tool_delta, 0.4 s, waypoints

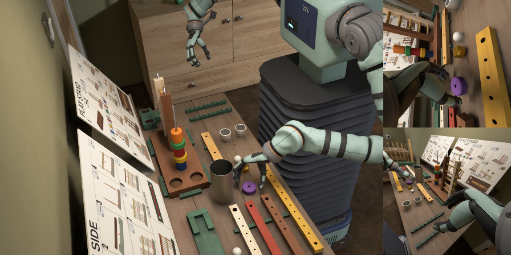R -19 680 1202, 42 82 -39, -68 0 -73, 47, tips 13 9 105, 18 68 105, 3 70 105. L 100 846 732, -22 89 -40, 88 0 -47, 57, tips 13 -4 105, 18 -75 106, 3 -73 105. Base. Camera 882, -6 64 77, 100 9 0

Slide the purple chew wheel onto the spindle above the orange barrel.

R500500500500500500501t500499500i500500500m500500500 L509501515500500500488t500494500i500505500m500508500 B500500500
